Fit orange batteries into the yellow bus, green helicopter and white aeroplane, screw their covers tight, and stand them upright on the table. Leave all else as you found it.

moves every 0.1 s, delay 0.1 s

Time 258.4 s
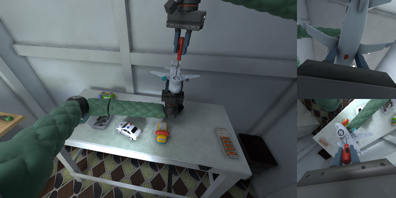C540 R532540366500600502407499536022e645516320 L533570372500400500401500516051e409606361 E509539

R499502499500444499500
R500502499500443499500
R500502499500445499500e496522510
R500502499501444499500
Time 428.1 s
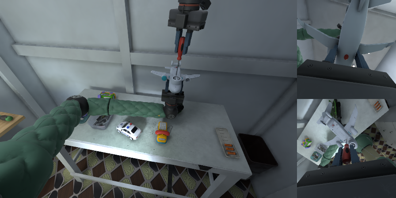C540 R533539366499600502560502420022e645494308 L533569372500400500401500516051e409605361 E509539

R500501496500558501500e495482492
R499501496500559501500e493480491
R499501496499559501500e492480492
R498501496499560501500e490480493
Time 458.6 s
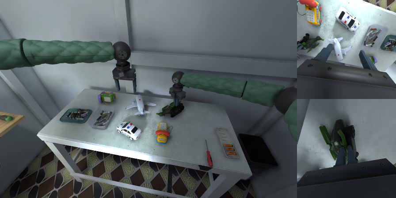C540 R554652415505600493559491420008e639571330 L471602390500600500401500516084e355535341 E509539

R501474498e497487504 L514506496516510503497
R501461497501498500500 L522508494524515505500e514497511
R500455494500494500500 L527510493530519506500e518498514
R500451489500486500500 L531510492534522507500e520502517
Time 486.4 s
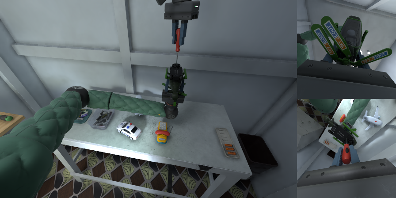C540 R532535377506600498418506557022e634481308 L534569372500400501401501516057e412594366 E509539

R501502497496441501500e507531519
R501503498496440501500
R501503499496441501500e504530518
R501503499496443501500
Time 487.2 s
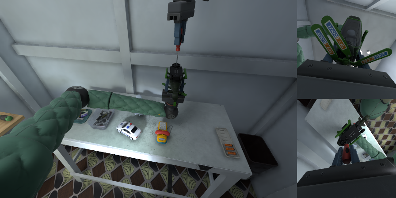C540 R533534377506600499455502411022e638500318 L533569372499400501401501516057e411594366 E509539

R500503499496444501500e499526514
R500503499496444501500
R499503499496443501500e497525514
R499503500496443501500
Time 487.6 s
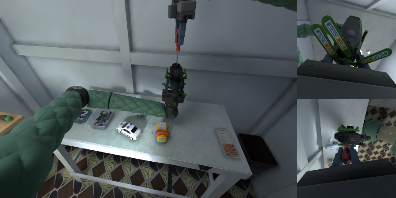C540 R533534378506600499536497407022e638509322 L533569372499400501401501516057e411594366 E509539

R499503499496444501500e496524513
R499503499496443501500
R498503499496443501500e495523512
R498503498496443501500
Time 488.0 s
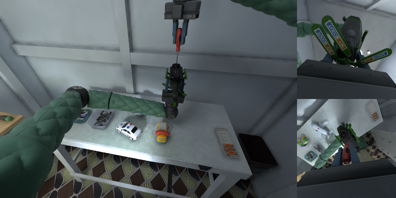C540 R532535378506600498593494464022e637516326 L533569372500400501401501516057e411594366 E509539

R498503498496443501500e495523511
R499503498496444501500
R499503498497450501500
R499503498498472500500
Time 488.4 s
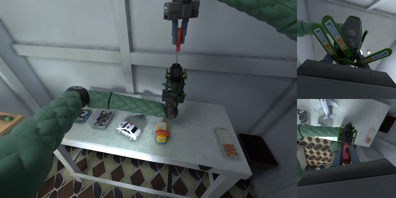C540 R532534378505600499591496542022e635524329 L534569372500400501401501516057e411594366 E509539

hold
R499502498499498500500
R500503498
R500503498
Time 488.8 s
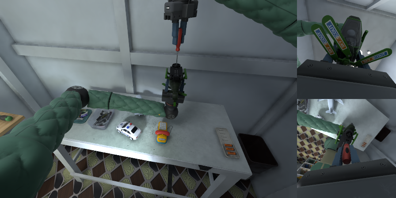C540 R532534378505600498587496550022e635524330 L533569372500400500401500516057e411594366 E509539

R500501498e499501501
R499496498e499493499
R499492498500505499500e500483495
R499493498501521499500e501480493
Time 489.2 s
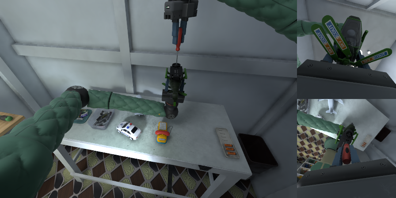C540 R532533378506600498588496547022e635520328 L533569371499400500401501516057e411593366 E509539

R500496499503535499500e501485494
R501498499503544500500e501489495
R501498499503549500500
R501498499503554499500e500487495
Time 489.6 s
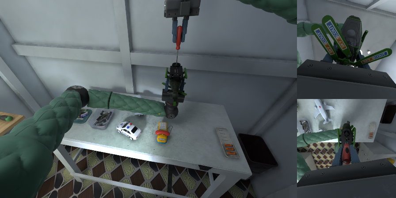C540 R532533378505600498599494486022e637512324 L533568372499400500401501516057e411593366 E509539

R500498498503554499500
R500498497503555499500e499485494
R500498498503556499500
R500497498504556498500e498484493
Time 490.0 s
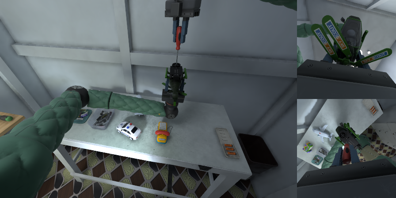C540 R533533378505600498557495418022e638504320 L533569372499400500401501516057e411594366 E509539

R500498498504555499500
R499498497503555499500e497484493
R499498497503556499500
R499498498503556499500e495482493
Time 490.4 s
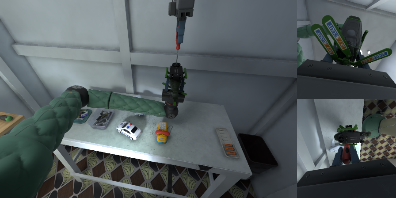C540 R533532377506600498478499403022e637495315 L533568372499400500401501516057e411593366 E509539

R499499498503556499500
R499498498504559499500e493481492
R498498497504558499500
R498498498504559499500e491480492
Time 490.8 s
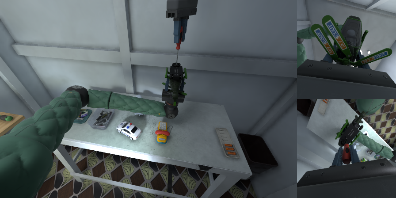C540 R532532377506600498412504453022e635485310 L533568372499400500401501516057e411593366 E509539

R498499498503558499500
R498498499503557499500e488479492
R498498499504559499500
R498498499504558499500e486478491
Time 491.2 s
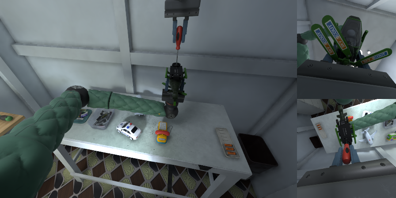C540 R532532377506600498407506537022e631475304 L533568372499400500401501516057e411593366 E509539

R498499499504559499500
R499498499503556499500e483479492
R499498499502541499500e488489498
R500498499502521500500
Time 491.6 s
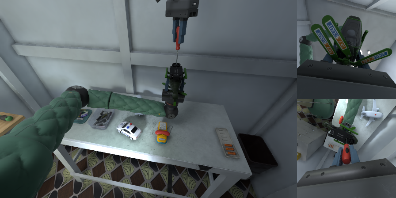C540 R532533377506600498460504592022e626465298 L534569372499400500401501516057e412594366 E509539

R500499499501507500500e499508509
hold
R500499499
R500499499500500500500
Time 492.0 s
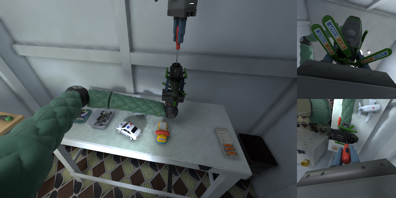C540 R532533377506600498466504594022e627466298 L533569372499400500401501516057e411593366 E509539

R499498498
R499498498
hold
R500504499500498500500
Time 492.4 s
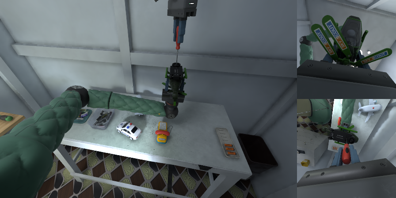C540 R531533377506600498466504594022e627466299 L533568372499400500401501516057e412593366 E509539

R501508498500493500500
R501507498499474500500
R501503498497454501500e510527520
R501502498496443501500
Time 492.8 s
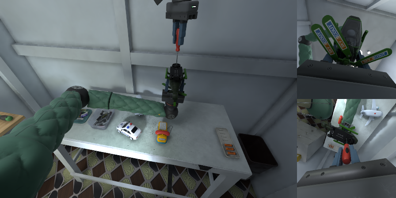C540 R532535377506600499434505575022e630471302 L534569372499400500401501516057e412594366 E509539

R501501498496442501500e510531521
R501502498496440501500
R501501498496440501500e508531520
R501501498496441501500
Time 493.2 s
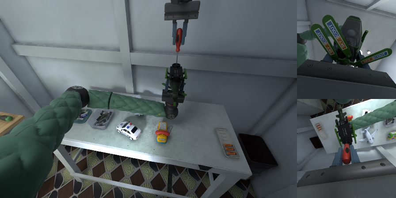C540 R532535377506600498400506497022e635483308 L534569372500400501401501516057e411594366 E509539

R500501498497441501500e505530519
R500502499496442501500
R500501500496443501500e502528517
R500502500496444501500
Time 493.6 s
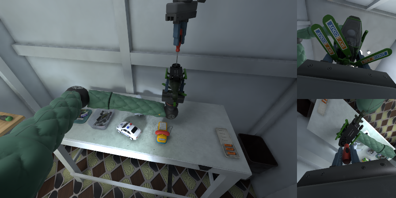C540 R533535377506600498437503422022e637493314 L533569372499400500401501516057e411594366 E509539

R500501499497443501500e502527515
R500501499497444501500
R500501499496443501500e499526515
R499502500496444501500
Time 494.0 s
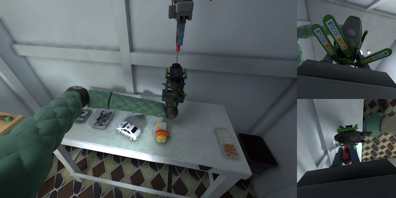C540 R533534377506600499516498401022e638501318 L533569372499400500401501516057e411594366 E509539

R499501500496444501500e498525514
R499502500496443501500
R499501499497444501500e497524513
R498502499497444501500
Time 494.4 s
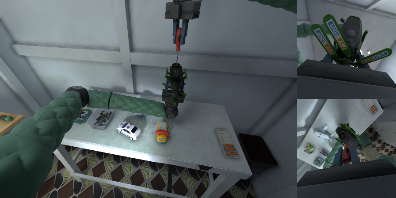C540 R533534378506600499584494446022e638510322 L534569372500400500401501516057e411594366 E509539

R498501498496444501500e495522513
R498502498496444501500
R498501498497443501500e495523512
R498500498497450500500e495519510
